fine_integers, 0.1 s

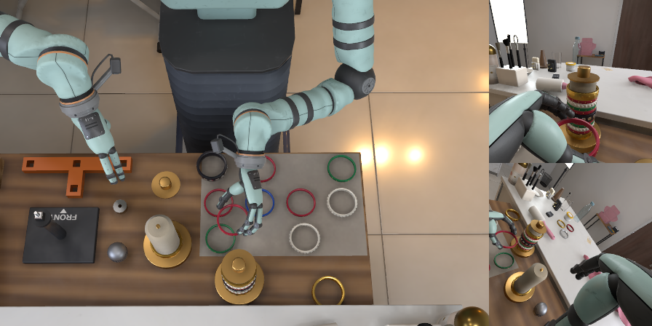R 445 -207 312, 0 0 -100, 94 34 0, 81, tips 13 -10 103, 18 89 104, 3 90 105. L 512 10 119, 50 -55 -67, -78 -62 -8, 62, tips 13 -2 104, 17 -73 106, 4 -80 105. Base. Camera 848 33 1283, -37 0 -93, 1 100 0
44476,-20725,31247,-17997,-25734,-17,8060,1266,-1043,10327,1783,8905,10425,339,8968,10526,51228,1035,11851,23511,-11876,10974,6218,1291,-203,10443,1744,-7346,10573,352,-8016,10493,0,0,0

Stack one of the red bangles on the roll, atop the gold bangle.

44443,-20711,31247,-18000,-25740,-4,8060,1258,-1031,10331,1785,8896,10429,337,8960,10529,50452,-2602,15299,22850,-12700,10697,4718,1278,-423,10448,1738,-7307,10571,365,-7627,10494,-5,1,2
